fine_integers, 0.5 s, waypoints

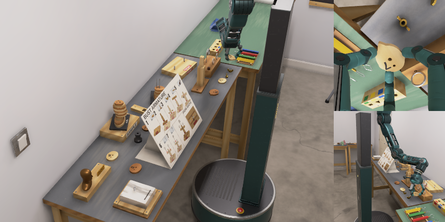R 186 -454 82, 2 -8 -100, 97 26 0, 50, tips 0 -34 152, 29 17 152, -28 16 152. Base. Camera -244 1990 1409, 27 -77 -58, -94 -34 0
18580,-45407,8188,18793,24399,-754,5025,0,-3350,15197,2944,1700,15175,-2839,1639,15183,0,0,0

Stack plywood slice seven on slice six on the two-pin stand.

22889,-55086,23845,17852,20555,-3826,3525,0,-2298,14876,1619,943,14735,-1437,1038,14683,1,0,1
